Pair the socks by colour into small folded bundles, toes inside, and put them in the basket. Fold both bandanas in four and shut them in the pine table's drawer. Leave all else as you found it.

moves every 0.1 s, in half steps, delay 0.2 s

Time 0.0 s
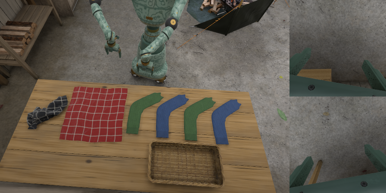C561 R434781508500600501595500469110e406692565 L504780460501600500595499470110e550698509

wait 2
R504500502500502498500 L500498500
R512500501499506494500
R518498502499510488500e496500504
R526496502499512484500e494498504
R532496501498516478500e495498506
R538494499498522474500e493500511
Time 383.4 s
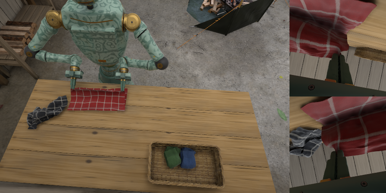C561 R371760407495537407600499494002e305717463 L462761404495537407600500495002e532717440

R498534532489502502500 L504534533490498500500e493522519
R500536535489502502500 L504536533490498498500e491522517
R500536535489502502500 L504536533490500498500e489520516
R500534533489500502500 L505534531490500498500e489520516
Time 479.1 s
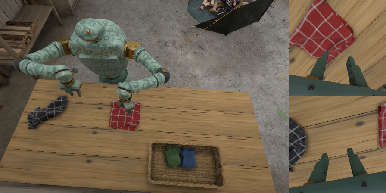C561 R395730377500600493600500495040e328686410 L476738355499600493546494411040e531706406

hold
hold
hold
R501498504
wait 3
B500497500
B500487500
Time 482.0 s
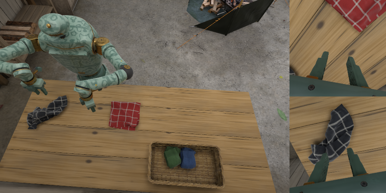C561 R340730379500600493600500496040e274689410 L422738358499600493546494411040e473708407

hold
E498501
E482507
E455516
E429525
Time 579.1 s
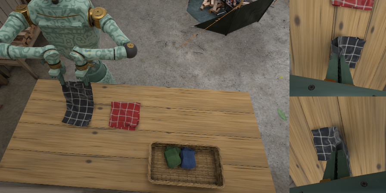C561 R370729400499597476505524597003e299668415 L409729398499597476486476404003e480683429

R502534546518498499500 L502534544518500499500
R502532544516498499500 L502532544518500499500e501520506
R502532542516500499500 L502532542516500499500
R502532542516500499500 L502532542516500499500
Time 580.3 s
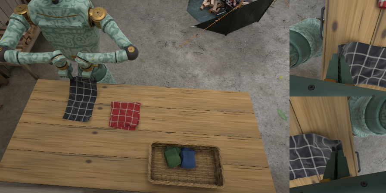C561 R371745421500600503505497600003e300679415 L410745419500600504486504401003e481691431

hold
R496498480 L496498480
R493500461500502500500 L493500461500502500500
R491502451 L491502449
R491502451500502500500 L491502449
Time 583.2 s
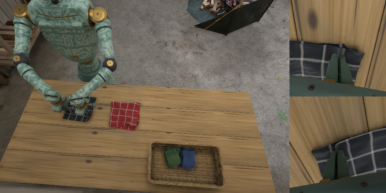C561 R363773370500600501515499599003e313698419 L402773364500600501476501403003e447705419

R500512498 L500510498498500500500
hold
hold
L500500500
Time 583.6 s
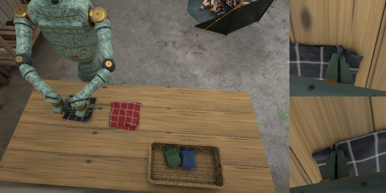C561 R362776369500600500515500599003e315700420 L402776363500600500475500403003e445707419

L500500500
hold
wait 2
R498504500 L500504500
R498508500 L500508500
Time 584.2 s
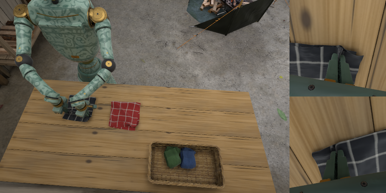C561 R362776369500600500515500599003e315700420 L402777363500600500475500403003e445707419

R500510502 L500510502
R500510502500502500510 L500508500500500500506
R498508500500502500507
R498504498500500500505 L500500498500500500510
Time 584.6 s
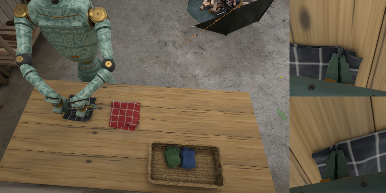C561 R362777369500600500515500599003e316701420 L402778363500600500475500403003e444707419

R499500496 L499498496
R501500494500500500509 L499498492500500500508
R501500492 L498500490
R498500490500500500508 L498500490500500500509
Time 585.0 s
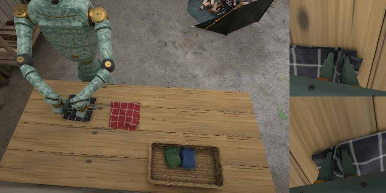C561 R362778368500600500516500599027e317701420 L402779362500600500475500403026e443708419

R498498488 L498500488
R498498488498500500509 L498498488498500500509
R498498486 L498498486
R498498486498500500496 L498498486498500500496
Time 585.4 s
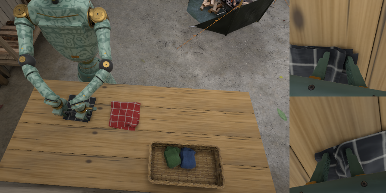C561 R362778366500600501516499599044e320701420 L401779359500600501475501403044e440707418

R499496484494500501500 L495496485494500501500
R497494482488500502496 L497494482488500502496
R496494480486500502500 L496492480486500501500
R496494478486500502496 L496492478486500501496
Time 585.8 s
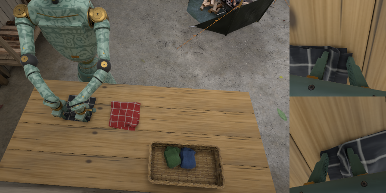C561 R361778363500600498516502599040e323701421 L401779357499600499475499403040e438706418

R497494474488500502500 L495494474488500502500
R495496470488500502496 L497496472488500502496
R494496469490500502500 L496498468490500502500
R494498469490500502496 L494498469490500502496
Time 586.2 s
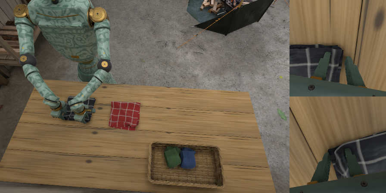C561 R361777358498599489515511598032e322700420 L400777352498599489475489404032e438706417

R497498472490500502500 L495498472490500502500
R498496478490500502500 L496496480490500502500
R499492486490500502500 L498492488492500501500
R499486494 L499486494494500501500
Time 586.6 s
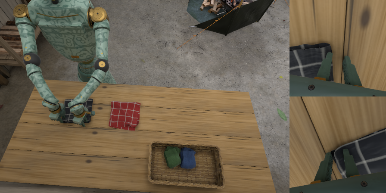C561 R359777352497598482515518597024e328699422 L399777345497598482475482405024e434705417

R498480498494500499500 L500480498494500501500
R498474500 L500474502
R499470506500498500500 L503470506498498498500
R502466512502496500503 L506466511502496500503
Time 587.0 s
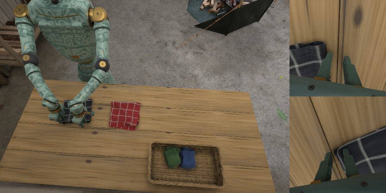C561 R359774350496597477515523596024e324698420 L399775343496597478475477406024e436705417

R504462520504494499500 L512462522504494499500
R501458528506494499500 L516456534506494499500
R502452536506496499500e451470488 L522452543506496499500
R502448542506496499503e451466488 L527448550506496499503
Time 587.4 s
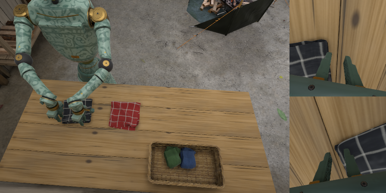C561 R360768352497597478513522597027e317696418 L400768346497597478478478405027e442703417

R503442550506496499500e452464492 L531444557506496499500
R503442550504496499500 L531444557506496499500
R502464534504496499500 L519464539
R501486514 L507486517
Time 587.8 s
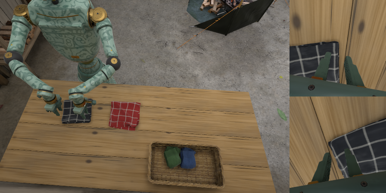C561 R360757360499598481510519598030e306689416 L405757355498598481481481404030e455700419

hold
R500500500 L500500500
hold
B493501500
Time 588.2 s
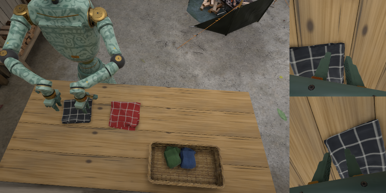C561 R360752364499598483508517598030e303686416 L408753360499598483482483403030e460698420

B482504499
B469507499
B458509499
B448511499
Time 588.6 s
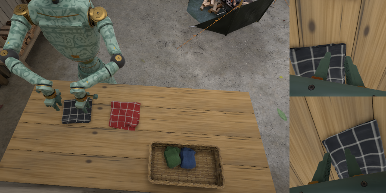C561 R361753368499599483508517598030e304686422 L408753364499599483482483403030e462698426

B442513498
B438514498
B435514498
B436513498
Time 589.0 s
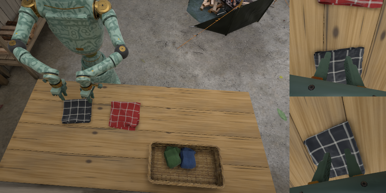C561 R366752391499599483509517598030e310686446 L414753386499599483481483403030e467698449

B441513498
B448511498
B457509498
B465505503
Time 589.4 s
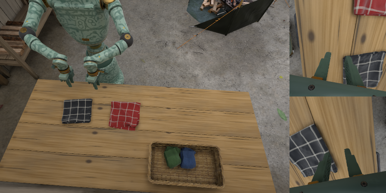C561 R372752417499598483509517598030e316686471 L420752412499598483481483403030e473698472

B476500508
hold
hold
hold
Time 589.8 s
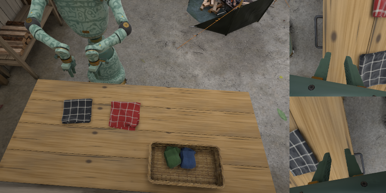C561 R374750431500598482509518598030e325687480 L421750426500598482480482404030e477699484

R498504490
R508504488
L505508493
R505508485
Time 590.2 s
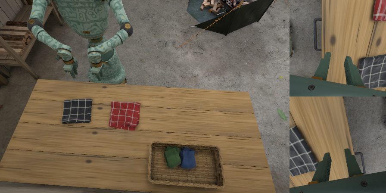C561 R374751430499598483510517598030e326687480 L422752424499598482480483403030e477699484

hold
R504504489
hold
R506506489 L505506495500500500500
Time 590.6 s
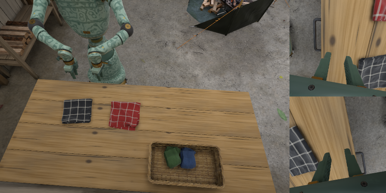C561 R375752429499598483510517598030e327688480 L422752424499598483480483403030e477699484

L505516513492498502500
L506530542482494503503
L507542558476490505500
L507544556477490507500
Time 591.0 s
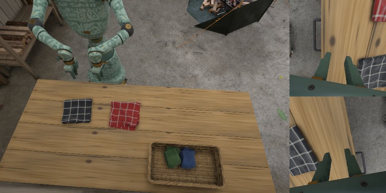C561 R375752429499598483510517598030e327688480 L423753425499598480481480404030e479700485

L506548550477490507500
L504550542476490505503
L505552534474490505500
L505552524474490505500
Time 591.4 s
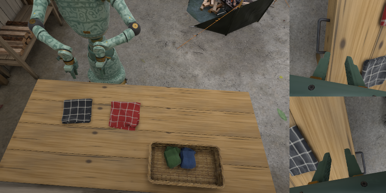C561 R375752429499598483510517598030e327688480 L424761439497592461489461409036e492707497

L505554513478494504500
L503556506482498501500
L502560502484500501500
L500562502484500501500
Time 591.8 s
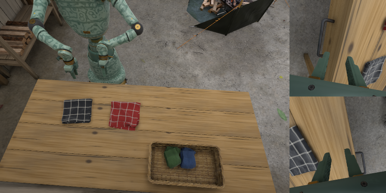C561 R375752429499598483510517598030e327688480 L424770444497584446495446416036e494712503

L502564500482500501500
L502568500482500501500
L502570500484500501500
L502572498484500501500
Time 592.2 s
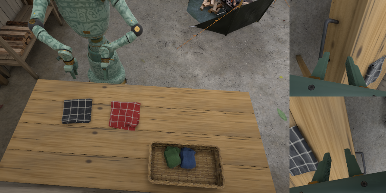C561 R375752429499598483510517598030e327688480 L424781445497577436496436423036e493718507

L503574495482500501500e460544516
L502574498482500501500e456544515
L502556498488500500500
L502530498
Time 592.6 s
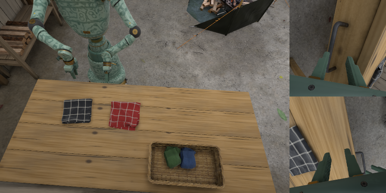C561 R375752429499598483510517598030e327688480 L424796445496567426497426433036e487727511

hold
hold
hold
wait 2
L503510493
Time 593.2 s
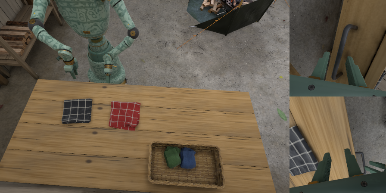C561 R375752429499598483510517598030e327688480 L424801445496564424497424436036e485728512

L502512491
L501512494
hold
hold
L501508494500500500497
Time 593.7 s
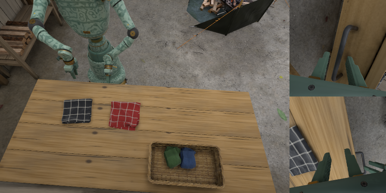C561 R375752429499598483510517598030e327688480 L425802444496564424497424436036e485729511

L501514484
L499522472500500500496
L496524468
L496522470500500500497
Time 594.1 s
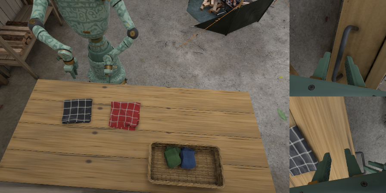C561 R375752429499598483510517598030e327688480 L425802443496564424497424436033e484729511

L498516478
L499514486
L500512492
hold
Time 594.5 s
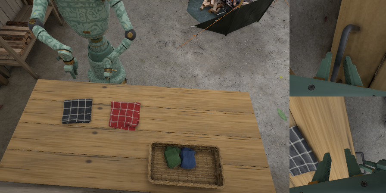C561 R375752429499598483510517598030e327688480 L424805438496564424496423436026e480730508

L501506496
L501506496500500500487
hold
hold
